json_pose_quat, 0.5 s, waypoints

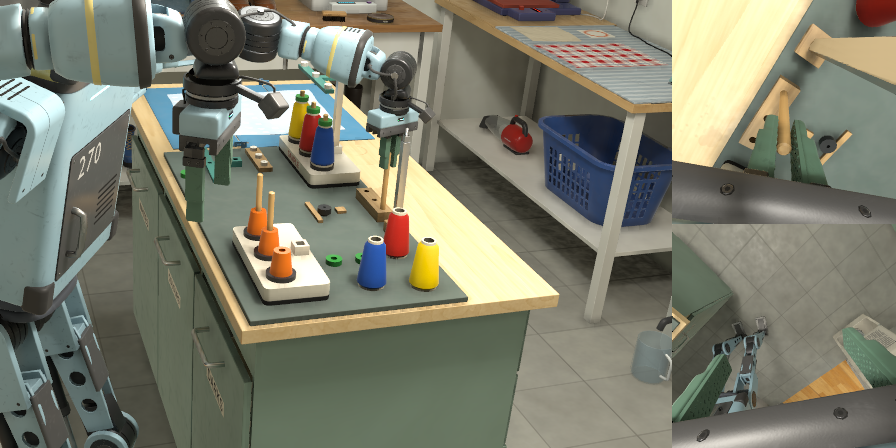R 400 -407 432, 0 0 -100, 0 -100 0, 110. L 543 506 149, -1 0 -100, -65 -76 0, 14. Base. Camera 714 -1513 936, -12 90 -42, 98 17 8
{"right": {"position": [0.400, -0.407, 0.432], "rotation": [0.001, 1.000, 0.000, 0.000], "gripper": 0.110}, "left": {"position": [0.543, 0.506, 0.149], "rotation": [0.001, -0.937, 0.349, 0.004], "gripper": 0.014}, "base": [0.000, 0.000, 0.000]}

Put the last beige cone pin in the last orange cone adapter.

{"left": {"position": [0.543, 0.506, 0.164], "rotation": [0.001, -0.937, 0.349, 0.003], "gripper": 0.000}}
